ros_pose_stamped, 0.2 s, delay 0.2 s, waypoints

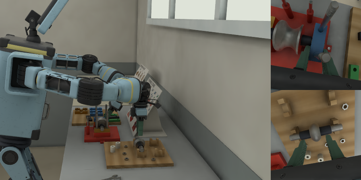R 508 -326 121, 0 -1 -100, -14 -99 1, 47. L 414 31 83, -51 8 -86, 15 99 1, 28. Base. Camera 70 -1742 648, 27 94 -22, 96 -27 3
right_pose: {position: {x: 0.5081, y: -0.3264, z: 0.1213}, orientation: {x: 0.998, y: -0.069, z: -0.002, w: 0.007}}
right_gripper: {position: 0.0468}
left_pose: {position: {x: 0.4135, y: 0.0310, z: 0.0825}, orientation: {x: -0.069, y: -0.961, z: -0.023, w: 0.266}}
left_gripper: {position: 0.0278}
base: {forward: 0.0000, left: 0.0000, turn_left: 0.000}

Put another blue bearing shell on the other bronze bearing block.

right_pose: {position: {x: 0.5083, y: -0.3262, z: 0.1215}, orientation: {x: 0.997, y: -0.073, z: 0.003, w: 0.005}}
left_pose: {position: {x: 0.4135, y: 0.0311, z: 0.0815}, orientation: {x: -0.069, y: -0.961, z: -0.023, w: 0.267}}
left_gripper: {position: 0.0358}
base: {forward: 0.0001, left: -0.0005, turn_left: 0.000}
